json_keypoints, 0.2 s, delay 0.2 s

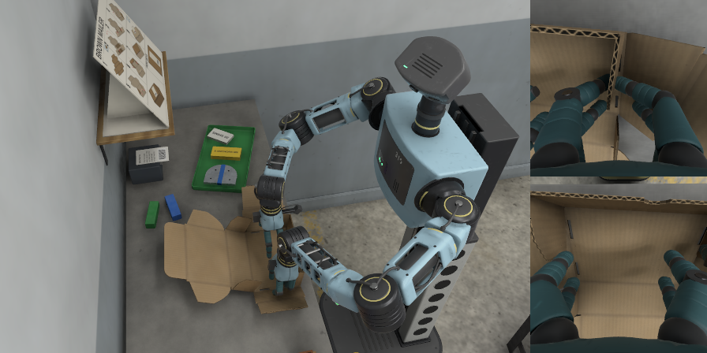R 441 -39 72, 0 0 -100, 0 100 0, 103, tips 18 -60 131, 19 60 131, -19 60 131, -19 -60 131. L 445 100 37, 13 -10 -99, 0 100 -10, 0, tips 17 1 127, 19 -11 131, -19 -22 131, -19 26 131. Base. Camera 624 830 1249, -13 -69 -72, -98 20 -1
{"right": {"points": [441.0, -39.1, 191.7, 441.3, -101.1, 71.9, 440.8, 22.2, 71.5], "thumb": [18.3, -59.7, 131.0], "index": [18.6, 59.8, 130.9], "middle": [-18.6, 60.2, 131.1], "ring": [-18.6, -59.7, 131.0]}, "left": {"points": [429.1, 111.3, 155.8, 445.0, 109.9, 36.4, 445.0, 90.0, 38.3], "thumb": [17.5, 0.9, 126.7], "index": [18.6, -10.7, 131.3], "middle": [-18.6, -22.4, 131.2], "ring": [-18.6, 25.9, 130.9]}, "base": [0.0, 0.0, 0.000]}

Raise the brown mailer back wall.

{"right": {"points": [458.2, -69.4, 222.8, 456.1, -116.9, 102.1, 460.7, -18.3, 103.6], "thumb": [18.3, -46.8, 131.1], "index": [18.6, 46.5, 130.9], "middle": [-18.6, 47.6, 131.2], "ring": [-18.6, -47.0, 131.0]}, "left": {"points": [426.5, 111.6, 150.3, 443.1, 111.0, 31.0, 443.1, 91.1, 32.8], "thumb": [18.5, -18.3, 115.3], "index": [18.6, 31.4, 98.8], "middle": [-18.6, -22.9, 131.1], "ring": [-18.6, 27.1, 131.1]}, "base": [0.0, 0.1, 0.000]}
